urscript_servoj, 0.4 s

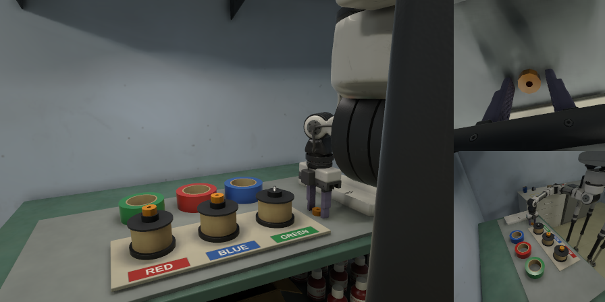R joints 90 87 -96 111 -95 86 -65, 623 -266 823, 0 0 -100, -100 8 0, 44. Torso joints 617. Base. Camera 87 255 1140, 88 -42 -21, -44 -90 -4
servoj([1.5726, 1.5193, -1.6674, 1.9300, -1.6579, 1.4960, -1.1303])
rq_move(153)
set_torso([0.617])
set_base([0.000, 0.000, 0.0000])

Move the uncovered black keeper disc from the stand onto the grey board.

servoj([1.5621, 1.5785, -1.5917, 1.9606, -1.5767, 1.5464, -1.0962])
set_base([0.000, 0.000, 0.0001])
